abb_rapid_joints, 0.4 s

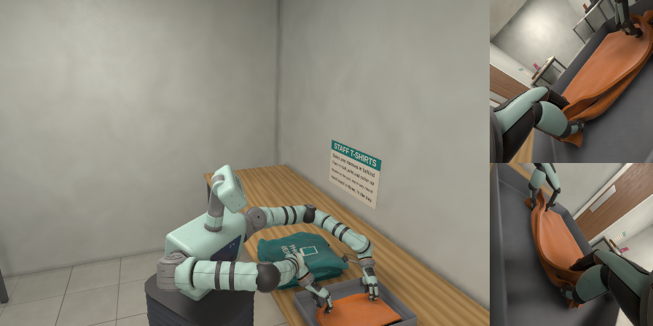R joints 114 2 -96 84 84 -100 149, 470 177 30, 16 -1 -99, 99 -4 16, 11, tips 12 30 103, 18 52 105, 4 54 105. L joints 56 78 -49 83 131 -50 -34, 597 344 30, 11 -13 -99, -66 73 -17, 7, tips 16 -30 104, 17 -50 105, 3 -50 105. Torso joints 164. Base. Camera 832 -830 960, -56 77 -31, 81 58 -1
T_ROB_R: MoveAbsJ [114.1,1.6,-96.4,83.7,84.4,-100.1,148.5], vmax, fine, tool0;
T_ROB_R: g_MoveTo 10.7;
T_ROB_R: Set_thumb [11.8,29.7,103.4];
T_ROB_R: Set_index [17.9,52.3,105.0];
T_ROB_R: Set_middle [3.6,53.5,105.0];
T_ROB_L: MoveAbsJ [55.6,77.6,-48.6,83.3,130.7,-49.9,-33.6], vmax, fine, tool0;
T_ROB_L: g_MoveTo 7.3;
T_ROB_L: Set_thumb [15.7,-30.0,104.4];
T_ROB_L: Set_index [17.1,-50.2,105.4];
T_ROB_L: Set_middle [3.2,-49.6,104.8];
Set_torso [164.0];
Set_base [0.0,0.0,0.0];

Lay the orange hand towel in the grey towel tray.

T_ROB_R: MoveAbsJ [114.1,1.8,-95.4,84.6,85.5,-99.8,147.7], vmax, fine, tool0;
T_ROB_R: g_MoveTo 29.3;
T_ROB_R: Set_thumb [12.9,16.4,104.4];
T_ROB_R: Set_index [17.7,61.5,105.0];
T_ROB_R: Set_middle [3.6,61.9,105.0];
T_ROB_L: MoveAbsJ [56.1,79.2,-49.6,84.4,130.5,-51.0,-32.0], vmax, fine, tool0;
T_ROB_L: g_MoveTo 22.0;
T_ROB_L: Set_thumb [12.3,-20.8,104.5];
T_ROB_L: Set_index [18.1,-56.9,104.8];
T_ROB_L: Set_middle [3.2,-56.9,105.3];
